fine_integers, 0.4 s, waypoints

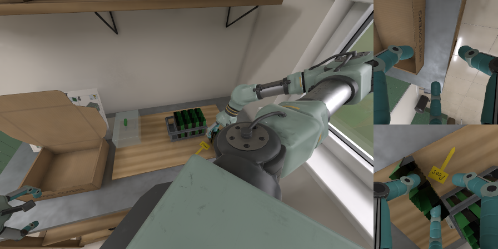R 174 -502 135, 20 26 -94, 98 -14 16, 55, tips 0 -35 146, 31 18 147, -32 18 147. L 506 126 216, 29 -15 -95, -94 13 -31, 75, tips 0 46 147, 39 -23 147, -39 -23 147. Base. Head -57 48. Camera 67 -68 687, 36 -56 -74, -84 -55 0
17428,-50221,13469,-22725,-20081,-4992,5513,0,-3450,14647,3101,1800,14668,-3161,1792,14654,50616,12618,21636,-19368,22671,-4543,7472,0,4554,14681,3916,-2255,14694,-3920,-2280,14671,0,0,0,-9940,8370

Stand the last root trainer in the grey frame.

17223,-51210,13462,-23011,-19790,-5012,3267,0,-2436,14389,1789,1061,14270,-1872,1063,14287,50573,12594,21658,-19367,22675,-4555,7506,0,4545,14704,3946,-2273,14697,-3877,-2314,14687,1,0,-1,-9928,8372
